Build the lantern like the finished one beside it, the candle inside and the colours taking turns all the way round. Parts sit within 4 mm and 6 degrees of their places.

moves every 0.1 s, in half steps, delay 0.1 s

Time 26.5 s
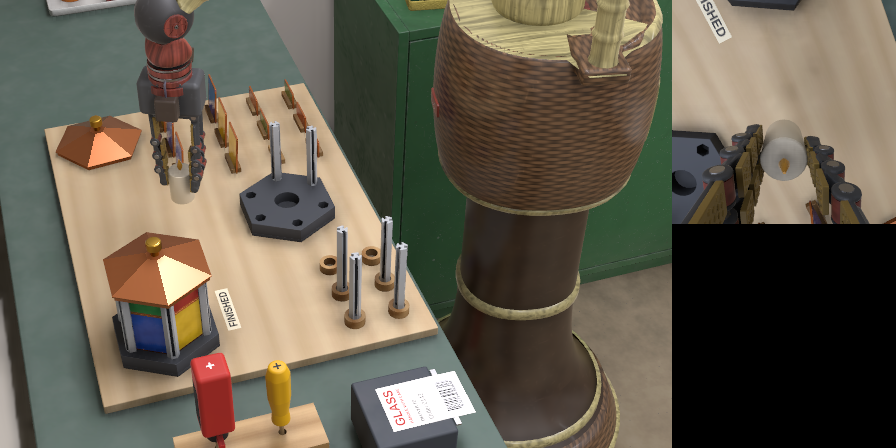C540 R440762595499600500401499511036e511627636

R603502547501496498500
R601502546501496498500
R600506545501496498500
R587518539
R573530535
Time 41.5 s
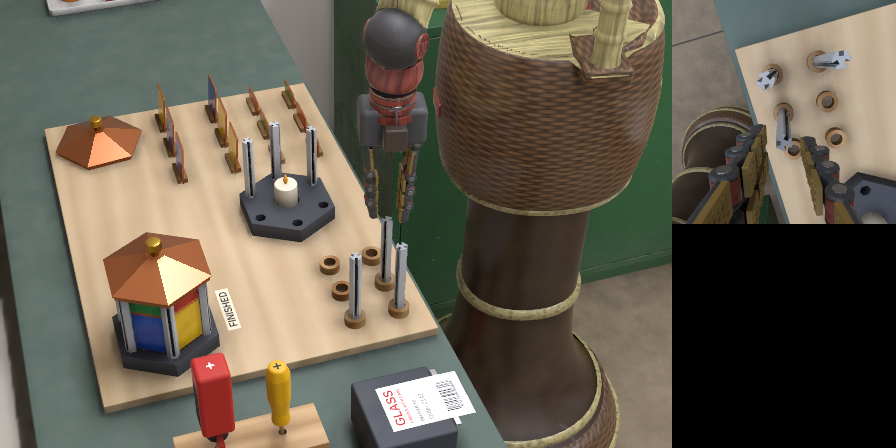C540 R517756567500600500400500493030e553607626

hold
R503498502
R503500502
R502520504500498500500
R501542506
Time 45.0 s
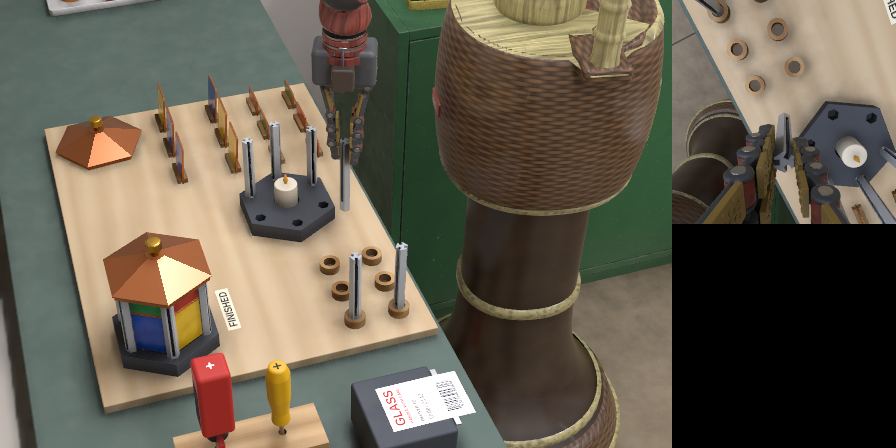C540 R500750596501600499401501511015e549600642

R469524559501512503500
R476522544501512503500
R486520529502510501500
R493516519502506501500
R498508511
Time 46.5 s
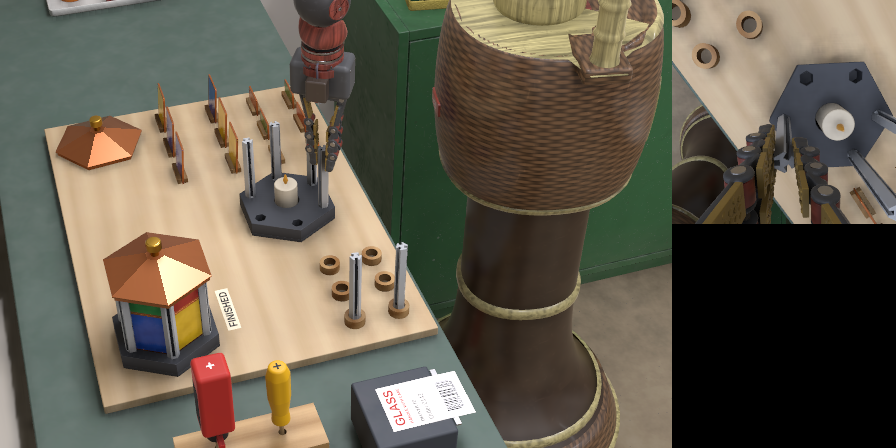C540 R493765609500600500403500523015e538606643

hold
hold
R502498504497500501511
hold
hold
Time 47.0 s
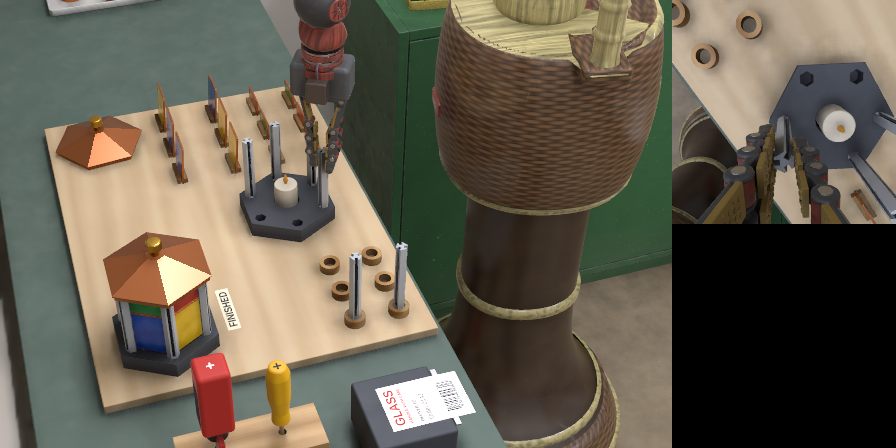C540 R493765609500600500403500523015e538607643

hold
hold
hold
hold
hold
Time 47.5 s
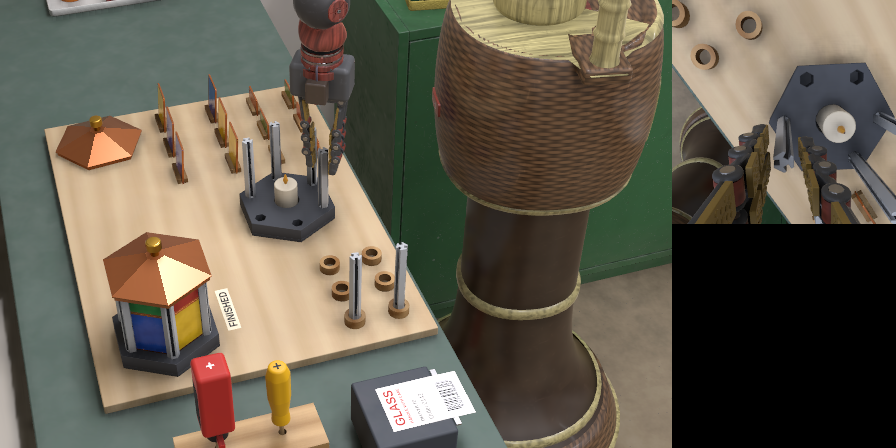C540 R493765609500600500403500523026e538607643

R503488502
R503476502
R502458501
R502442504
R504434498501502498504
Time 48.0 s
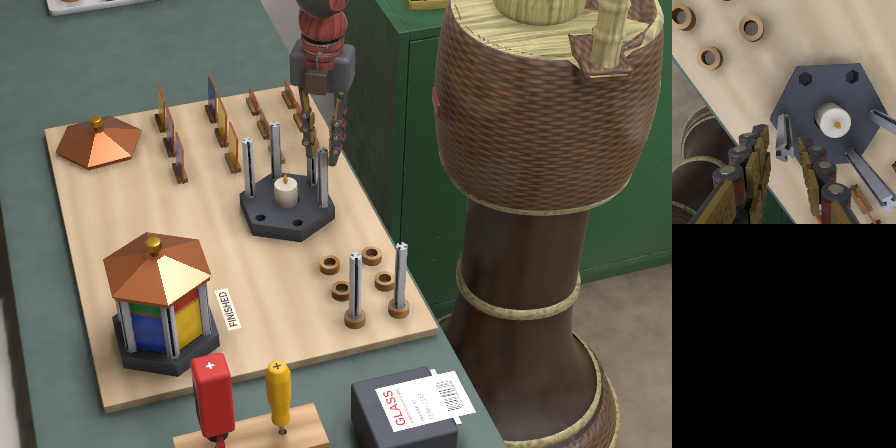C540 R493759609500600499403500523026e540604645

R505432484
R508444465500504500500
R509460449500506500500
R514482433501506498500
R515502417500506500500
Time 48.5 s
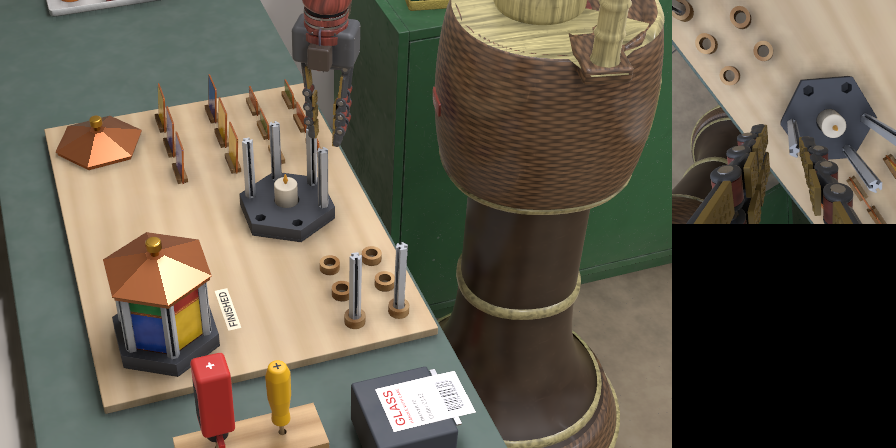C540 R495746600500600500403500526030e548598647

R518514409500508500500
R521516409500508500500
R521516409497508501500
R521516409497508501500
R520516406497508501500
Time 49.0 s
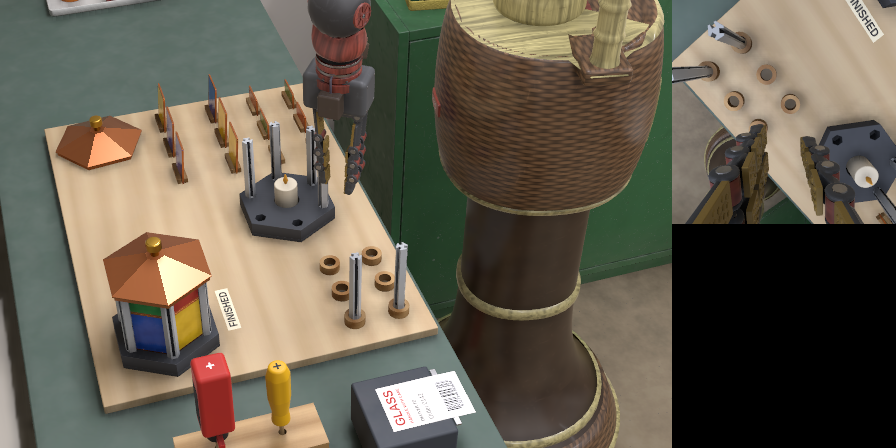C540 R499750575500600501406500533030e547604633

R518516405497508501500
R517516414498508499500
R516512427498508499500
R512508444497506501500
R509504460497504501500
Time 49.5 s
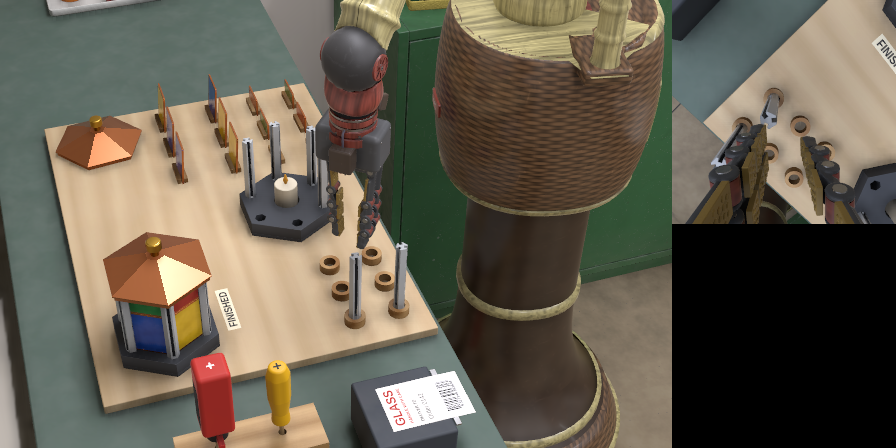C540 R504755551500600501408500540030e546613618

R507502478
hold
R502498501
hold
hold
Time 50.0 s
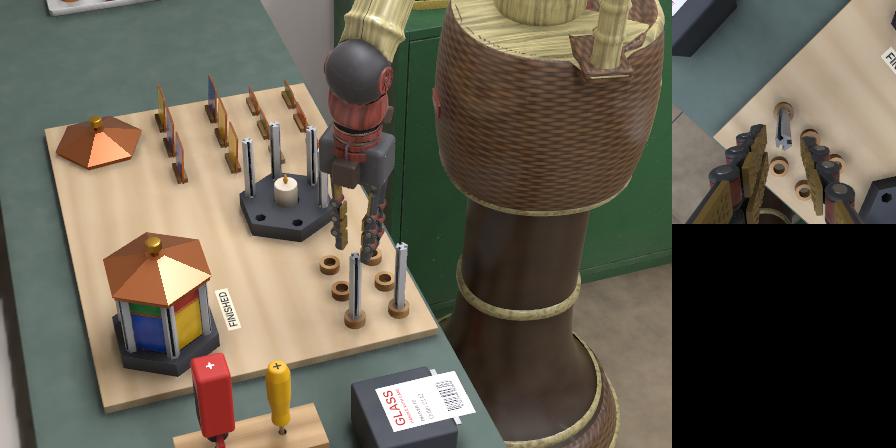C540 R504756547500600500409500541030e546616614

R503520502499496502500
R503544502500492500500
R502550504500494500500
R501536503
R502516504
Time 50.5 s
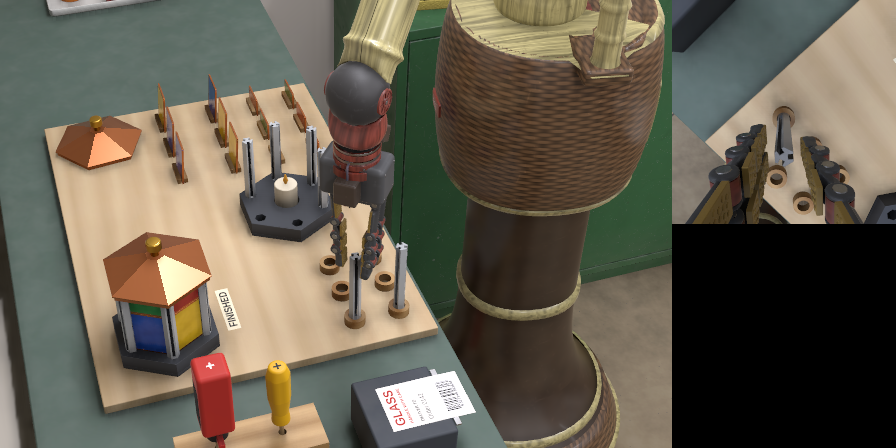C540 R504766547500600501407500538030e544621611

hold
R502494504
R502496504500500500470
hold
hold
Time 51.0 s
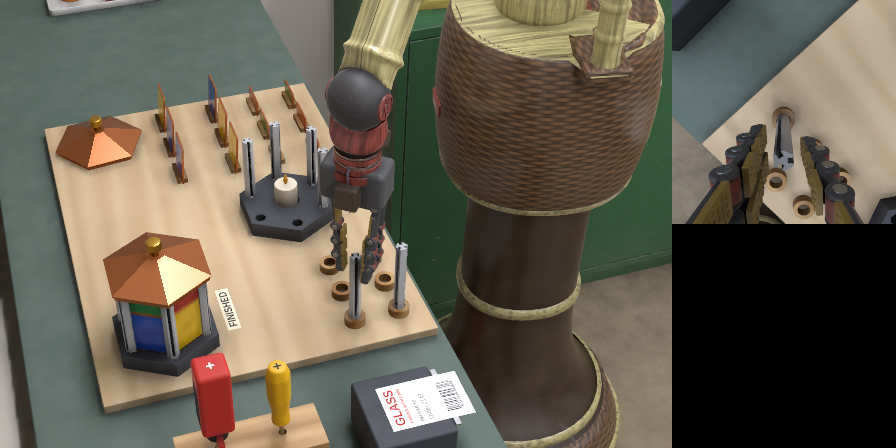C540 R504766547500600500407500538030e544622611

hold
hold
hold
hold
hold
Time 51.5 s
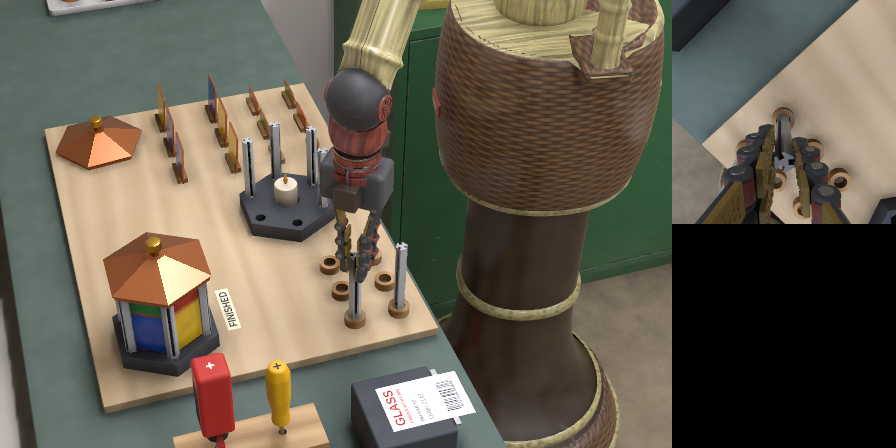C540 R504766547500600500407500538015e544622611

hold
hold
R503494502
R503482502
R502466504
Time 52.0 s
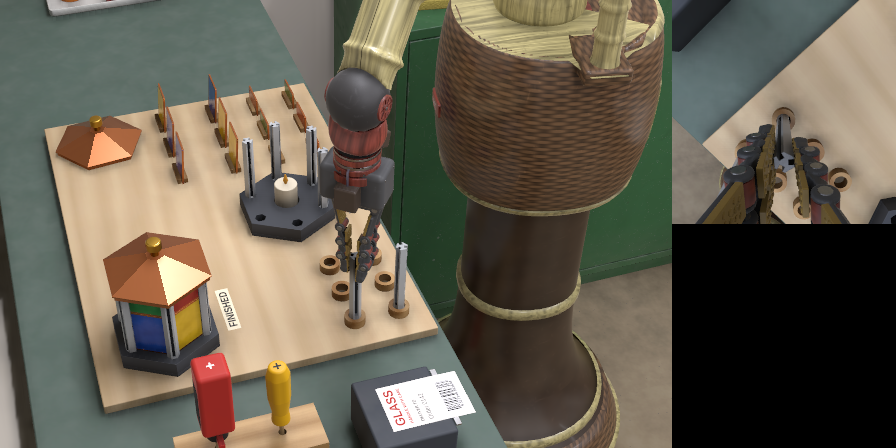C540 R504766547500600500407500538015e544622611

R500448504
R496438509
R489436521500506500500
R482442536500512500500
R471456548500520500500
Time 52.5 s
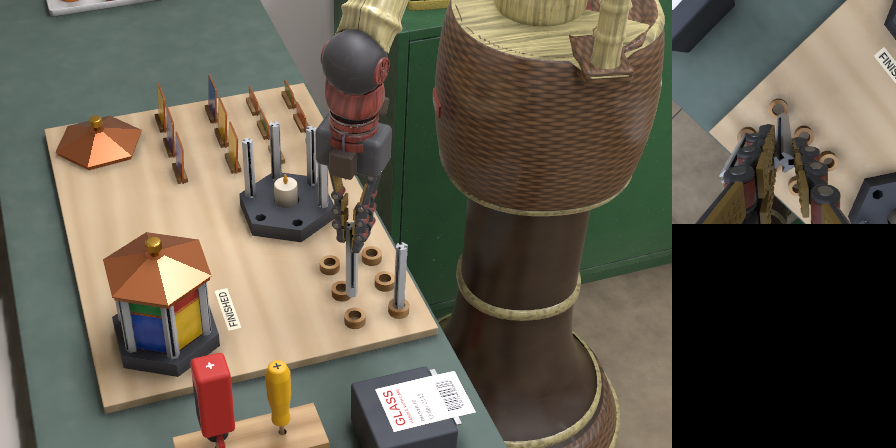C540 R503752550500600500409500540015e546614616

R461472561500526500500
R453492574500532500500
R445504581500536500500
R444510588503538499500
R444508588502538501500
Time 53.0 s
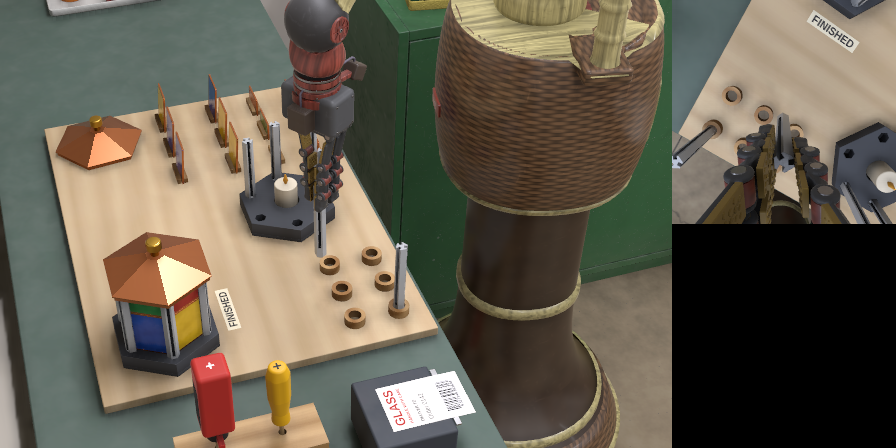C540 R488750570501600500426501567015e540609629

R444506588501538503500
R447508587500538500500
R447512583500538500500
R450518577502536501500
R458520566502534501500
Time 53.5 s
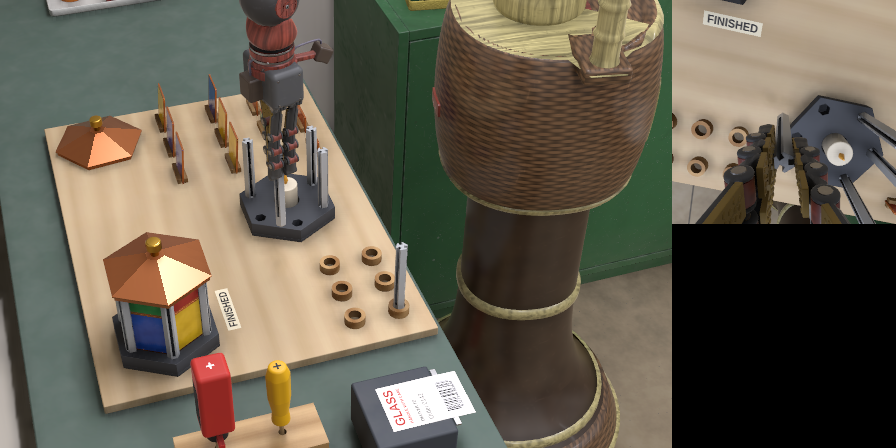C540 R474753590501600499451501587015e534609637

R469516552502530501500
R479512536501522503500
R488510523501514503500
R497504512502508501500
hold
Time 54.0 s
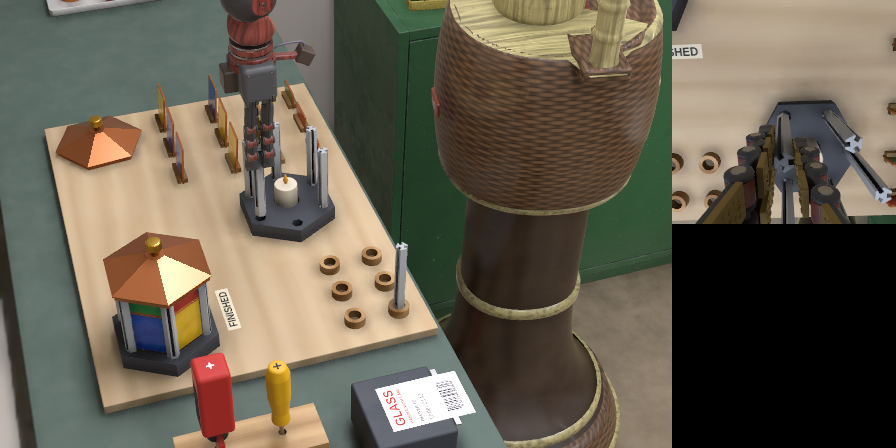C540 R467758601500600500471500596015e528612641

R501496503
hold
hold
hold
R502500504
R502506504498498499500
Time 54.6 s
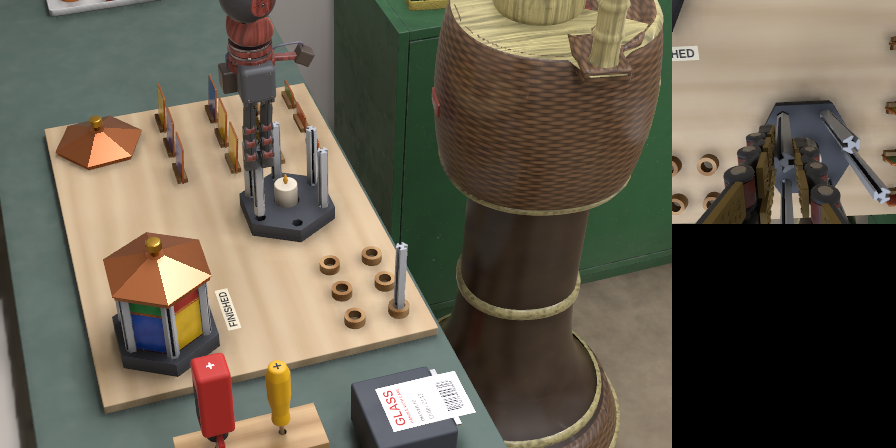C540 R467758601500600500471500596015e528612641

R501510503
R502514501
R502522501
R503528502499500502500
R503518502
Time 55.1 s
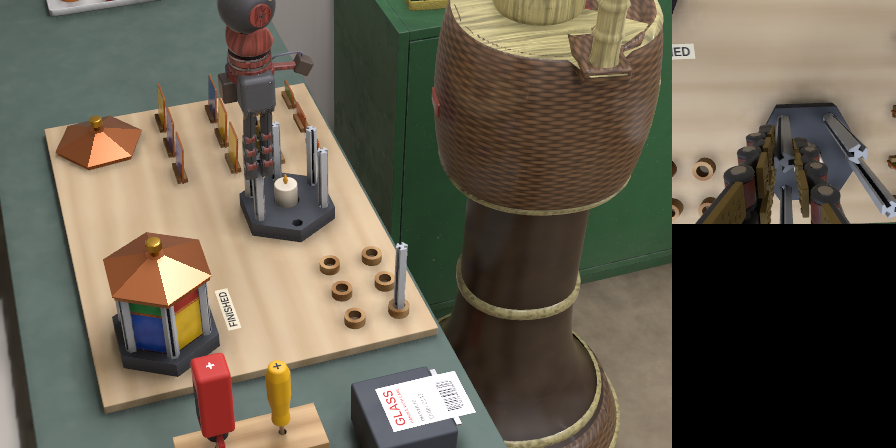C540 R467764601500600500470500595015e525615639

R503504502
hold
hold
R502500504500500500511
hold
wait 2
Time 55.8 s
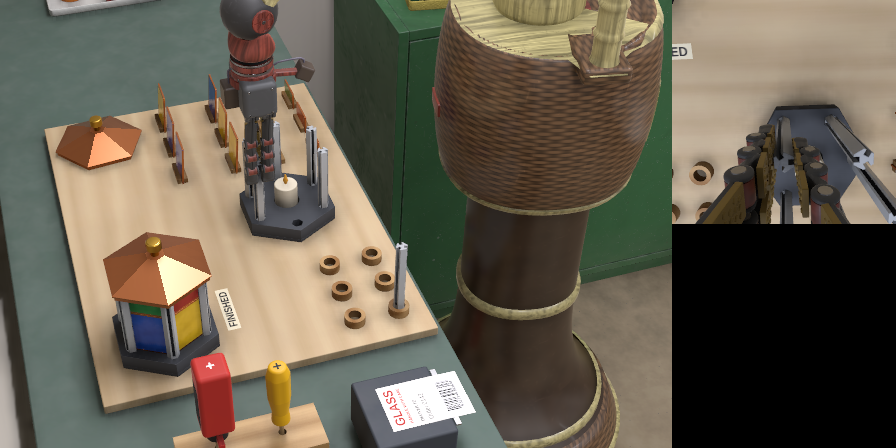C540 R467765601500600499470500595015e525615639

hold
hold
R502494501
hold
R503488502
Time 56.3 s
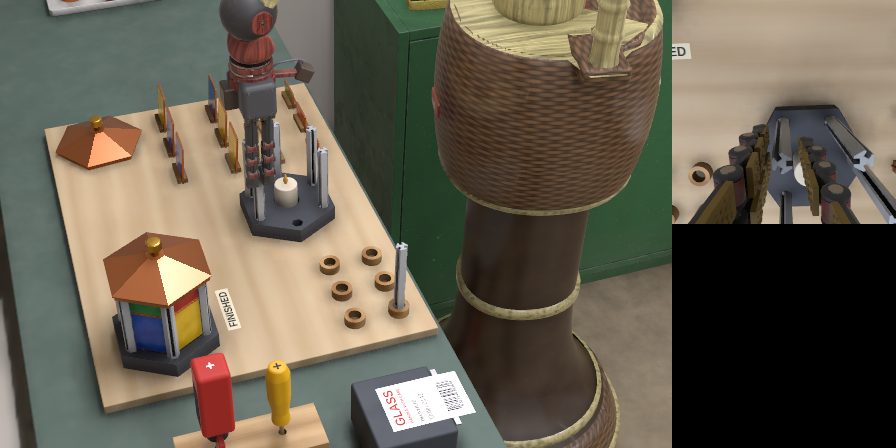C540 R467765601500600500470500595026e525616639

R502476504
R501456503
R501440503
R507432497500500500504
R519432489
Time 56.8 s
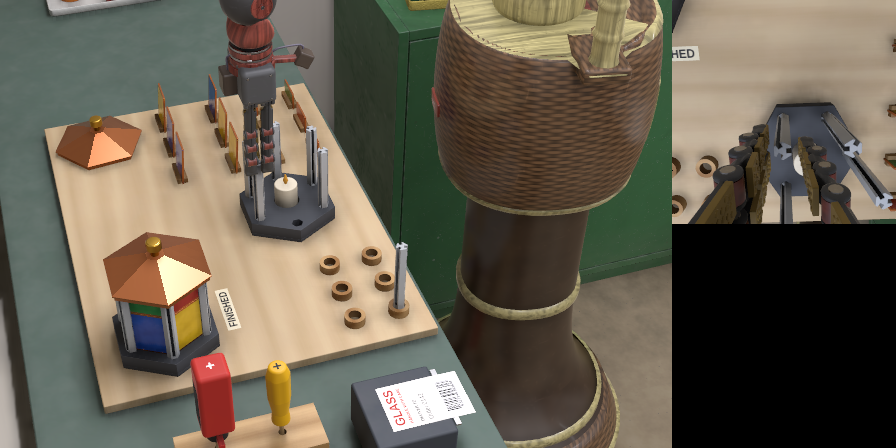C540 R467756601499600499470500595026e530609642

R531442477
R542458465
R554480454
R564498444
R573510438
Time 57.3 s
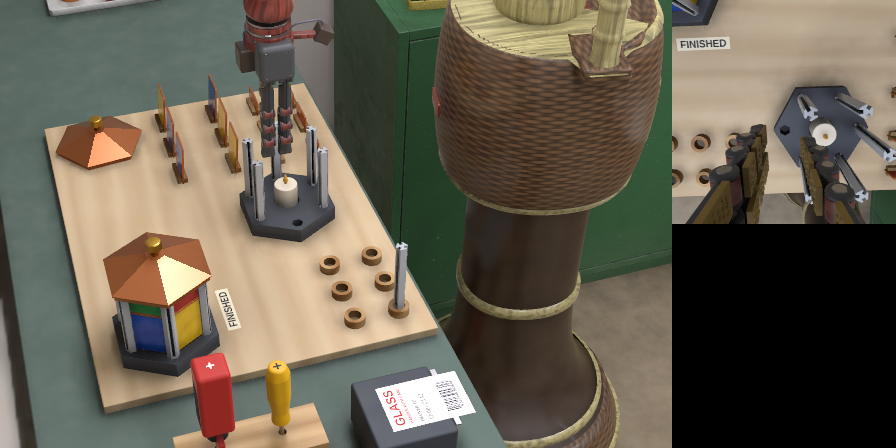C540 R477745591499600500470500595030e539604640

R575512434
R575510434
R576510437
R576510437
R574512436
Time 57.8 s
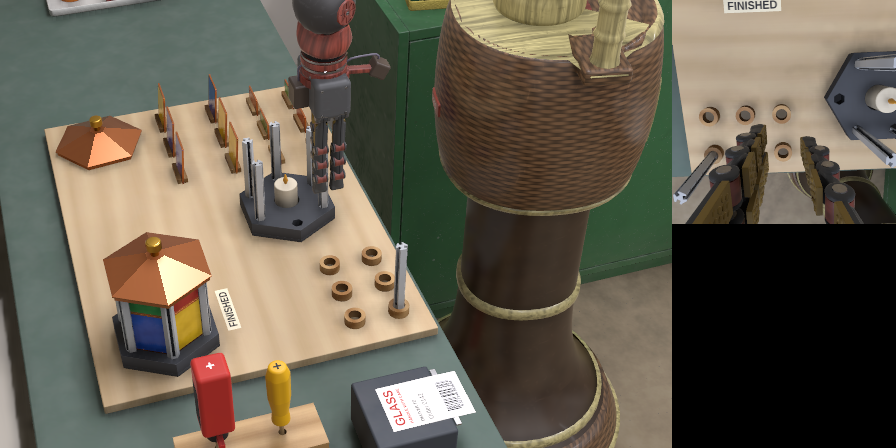C540 R497749574499600500470499595030e547606630

R574514436
R570516438498502499500
R564514444
R555512455
R543510466
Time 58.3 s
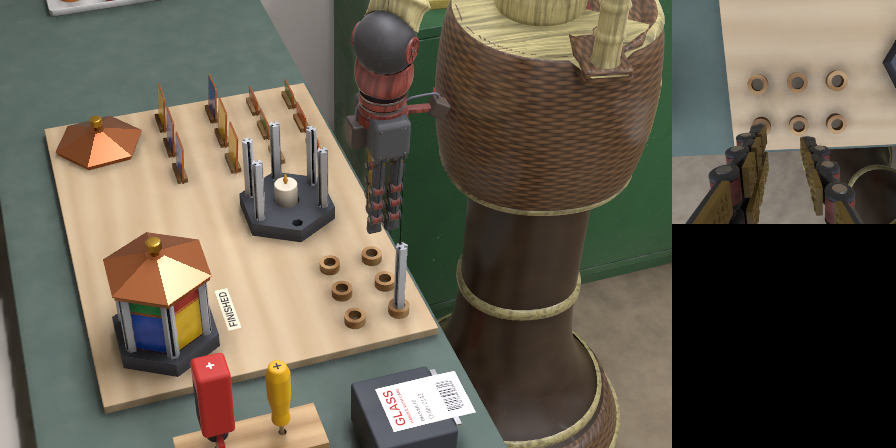C540 R514753558499600501471499596030e552609622

R530508476
R519506489
hold
hold
hold
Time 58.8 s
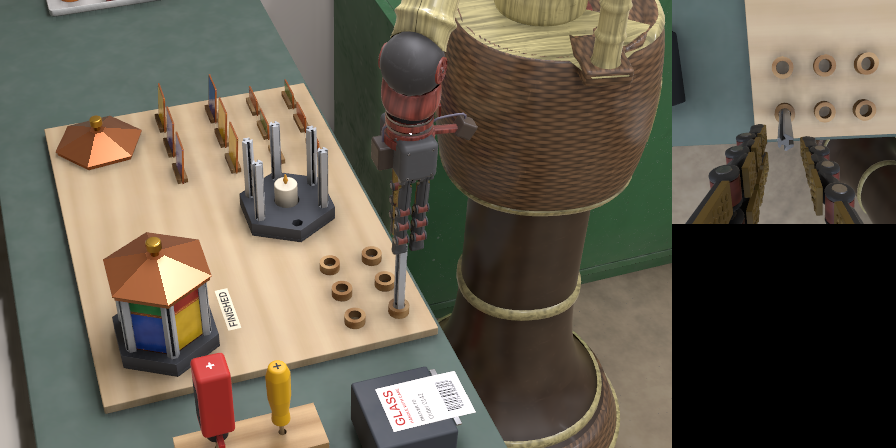C540 R521756552500600500471500596030e555611618

hold
R502520504500502500500
R502542504
R502548504500502500500
R501536503
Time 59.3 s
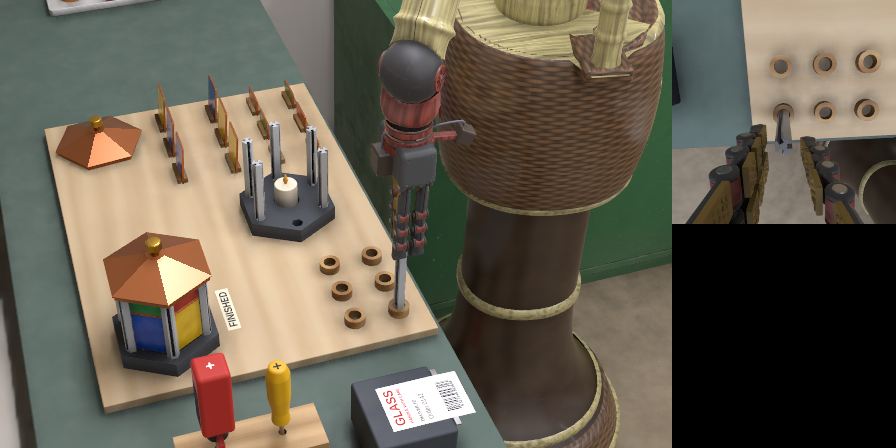C540 R521761553500600500472500596030e554613616

R502518504
hold
hold
R502496504500500500470
hold
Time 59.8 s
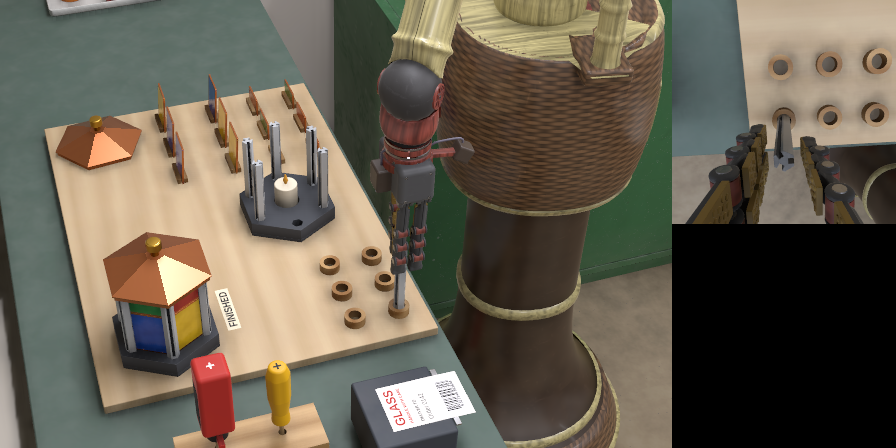C540 R521766553500600500472500596030e552616614

hold
hold
hold
hold
hold
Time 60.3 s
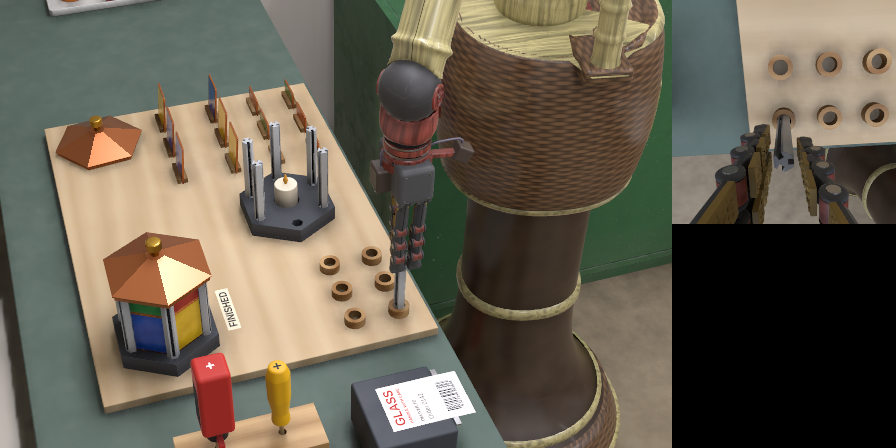C540 R521766553500600500472500596016e552616614

hold
hold
hold
R502494501
R503482502
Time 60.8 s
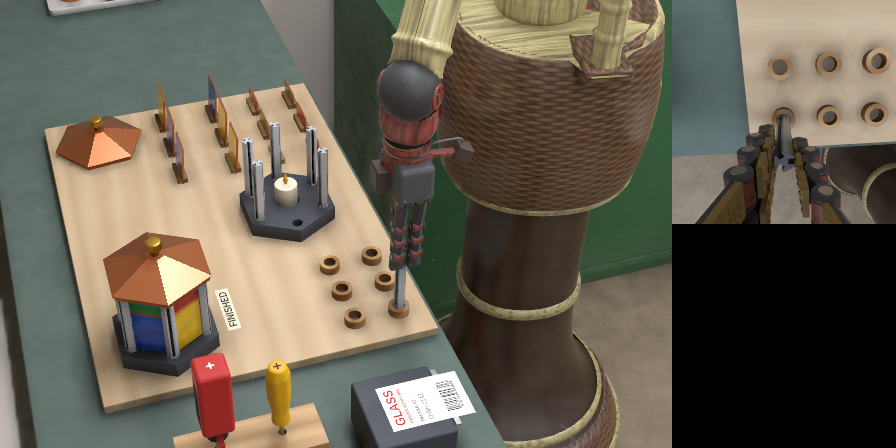C540 R521766553500600500472500596015e552616613

R502466504
R501450506
R498438506500498500500
R490436515500486500500
R480440528500472500500
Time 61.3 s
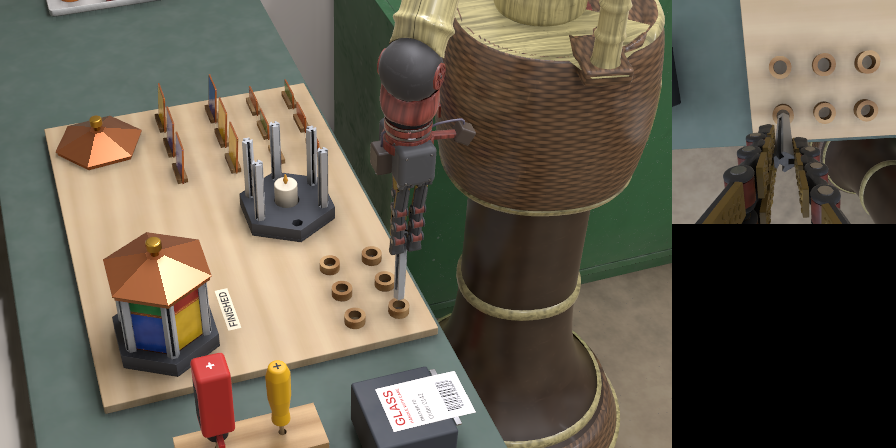C540 R521756553500600500470500596015e555609620

R469454542500466500500
R458468551500464500500
R447488564502464501500
R439500573502464501500
R439506577502464501500
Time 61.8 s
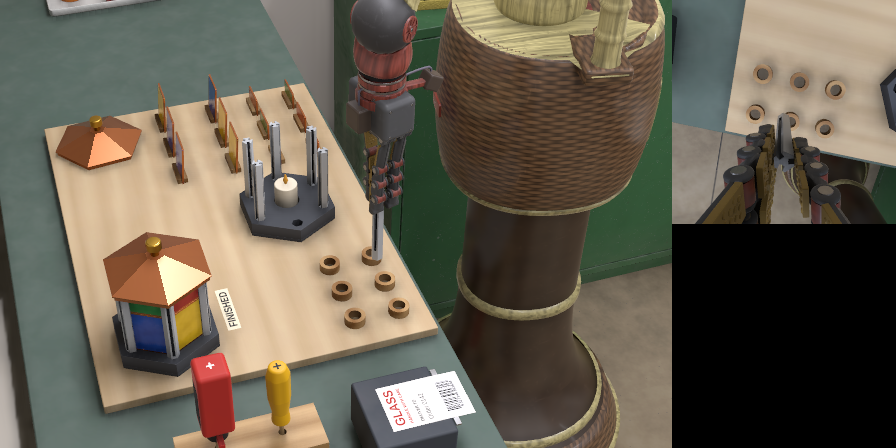C540 R509748566500600499442501581015e551604630

R439506577502466501500
R439506577502466501500
R439508577502464501500
R442514572501464503500
R449520565501464503500
